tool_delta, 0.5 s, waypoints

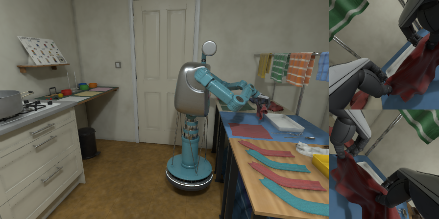R 815 409 1396, 28 96 -4, 96 -28 -2, 6, tips 17 32 125, 22 55 126, 3 51 125. L 842 411 1548, 28 96 -5, -93 29 24, 4, tips 16 -32 125, 21 -54 126, 4 -48 126. Base. Camera 1322, 0 29 96, 100 0 0

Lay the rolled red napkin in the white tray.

R500500499501500501494t500515496i499488495m501496498 L500500499499500501496t500490497i500505498m500504498 B537471500
